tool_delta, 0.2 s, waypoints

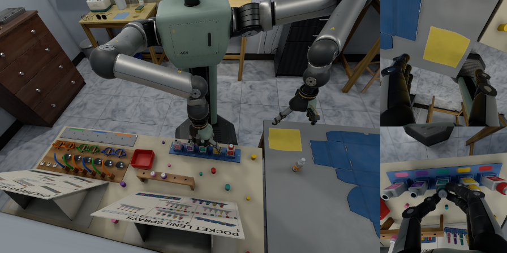R -29 700 429, 0 100 0, 98 0 -20, 9, tips 0 -15 144, 23 12 146, 0 13 146, -23 79 144. L 366 667 500, 0 100 1, -100 0 -5, 126, tips 0 76 145, 23 -74 147, 0 -74 147, -23 -74 147. Base. Camera 1557, -9 79 60, 99 12 0

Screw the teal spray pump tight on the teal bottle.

R500496500500500559491t500506498i500494498m500495498r500499501 L500500500 B500500500
